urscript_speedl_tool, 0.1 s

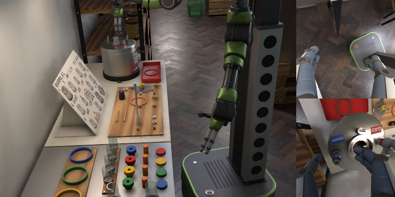R -206 615 2034, 1 98 -19, -13 -19 -97, 82, tips 0 -70 145, 12 28 147, -12 30 147. L 207 856 1219, -26 94 22, 36 -12 93, 126, tips 0 75 145, 12 -74 147, -12 -74 147. Base. Camera 868, -3 47 88, 100 6 0

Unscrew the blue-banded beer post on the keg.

speedl(in_tool([-0.013, -0.015, 0.000, 0.08, -0.10, 0.62]), a=5) # right
rq_move(98) # right
set_thumb([0.000, 0.018, -0.001]) # right
set_index([0.000, -0.013, -0.004]) # right
set_middle([0.000, 0.011, -0.004]) # right
speedl(in_tool([0.000, 0.000, 0.000, 0.00, 0.00, 0.00]), a=5) # left
rq_move(0) # left
set_thumb([0.000, 0.000, 0.000]) # left
set_index([0.000, 0.000, 0.000]) # left
set_middle([0.000, 0.000, 0.000]) # left
set_base([0.000, 0.000, 0.00])
